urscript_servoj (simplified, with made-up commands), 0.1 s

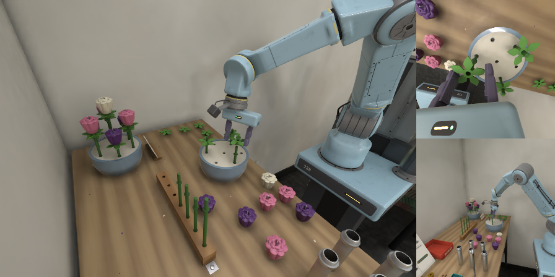R joints -20 34 -57 107 31 66 75, 538 -140 161, 20 11 -97, 46 -89 0, 51. Torso joints 503. Base. Camera 870 260 482, -45 -71 -54, -85 52 3
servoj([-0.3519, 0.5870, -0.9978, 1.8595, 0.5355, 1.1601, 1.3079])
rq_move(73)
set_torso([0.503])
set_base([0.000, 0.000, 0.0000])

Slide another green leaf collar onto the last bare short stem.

servoj([-0.3452, 0.5947, -0.9909, 1.8633, 0.5483, 1.1515, 1.3008])
rq_move(90)
